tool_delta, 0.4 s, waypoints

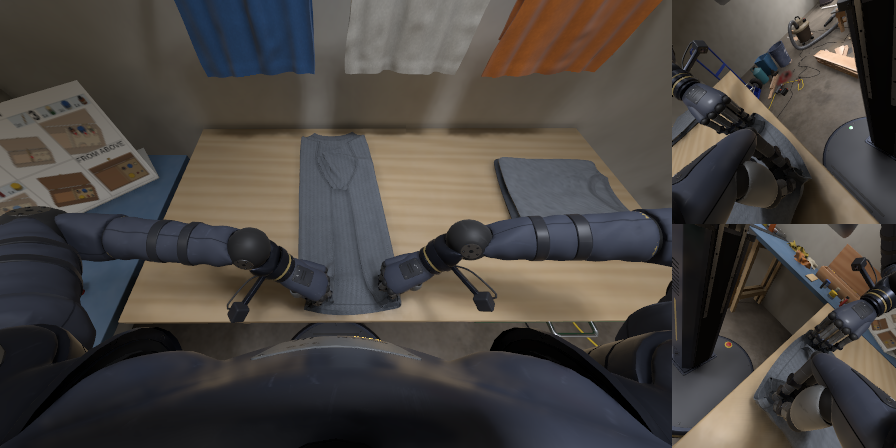R 141 556 127, 0 100 -4, -97 -1 -26, 0, tips 15 41 124, 21 51 126, 2 50 126, -13 47 121, -28 49 109. L -56 557 113, -1 100 -3, -97 0 24, 2, tips 15 -38 125, 21 -54 126, 4 -56 126, -13 -48 122, -28 -49 109. Base. Head 0 60. Camera 1401, 0 87 50, 100 0 0

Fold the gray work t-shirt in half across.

R474495469500500500500t504531484i498480491m502492495r500500500l500501500 L475509469499500499499t505466483i498521490m501511495r500500500l500500500 B500500500
